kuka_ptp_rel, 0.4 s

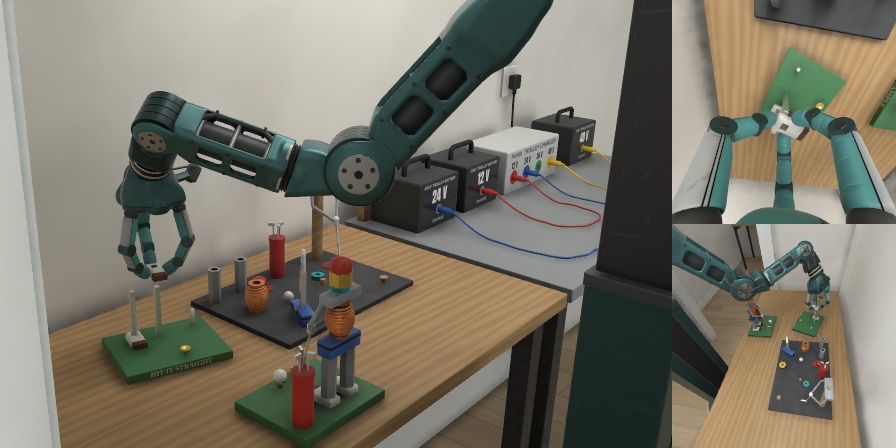R joints -37 32 76 -34 -84 -126, 528 253 134, 2 -1 -100, -93 37 -2, 22, tips 0 -19 151, 17 10 152, -17 10 152. Torso joints 753. Camera -384 936 606, 60 -72 -34, -77 -64 2

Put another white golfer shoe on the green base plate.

PTP_REL {A1 0.16, A2 -0.69, A3 -0.69, A4 0.27, A5 1.62, A6 0.06}
GRIP(7.6)
